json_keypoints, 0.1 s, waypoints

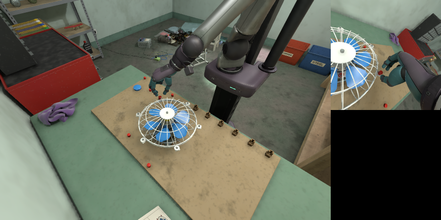R 462 -118 166, 8 -5 -100, 76 -65 9, 21, tips 14 29 124, 24 65 126, 6 65 125, -10 40 66, -22 39 59. Base. Camera 795 263 626, -45 -48 -76, -70 71 -3
{"arm": {"points": [453.0, -112.5, 285.5, 447.1, -105.0, 164.1, 477.9, -131.5, 167.9], "thumb": [14.4, 29.0, 124.3], "index": [23.5, 64.9, 125.6], "middle": [6.3, 64.6, 125.1], "ring": [-9.8, 40.0, 66.0], "little": [-21.7, 39.1, 59.3]}, "base": [0.0, 0.0, 0.000]}

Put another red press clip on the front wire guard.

{"arm": {"points": [442.9, -115.5, 286.8, 436.9, -107.6, 165.2, 470.3, -136.3, 169.8], "thumb": [15.4, 26.0, 124.3], "index": [23.5, 66.9, 125.6], "middle": [6.3, 67.6, 125.1], "ring": [-9.8, 40.0, 66.1], "little": [-21.5, 39.1, 59.3]}}
